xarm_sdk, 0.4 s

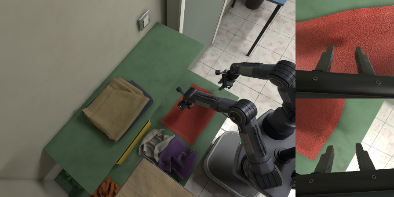R 459 -217 861, 18 10 -98, 50 -86 0, 40. L 581 36 837, 12 -1 -99, -33 -95 -3, 39. Base. Camera 410 489 2070, 31 -27 -91, -80 -59 -10
right.set_servo_cartesian([459.0, -217.1, 861.0, 179.9, -11.9, 30.3])
right.set_gripper_position(309)
left.set_servo_cartesian([581.3, 35.7, 837.2, -178.3, -6.4, -19.2])
left.set_gripper_position(304)
base.move(0.0, 0.0, 0.0)

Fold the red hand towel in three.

right.set_servo_cartesian([459.0, -217.0, 861.0, 179.9, -11.9, 30.3])
left.set_servo_cartesian([593.4, -34.8, 848.3, -177.5, -12.3, -11.8])
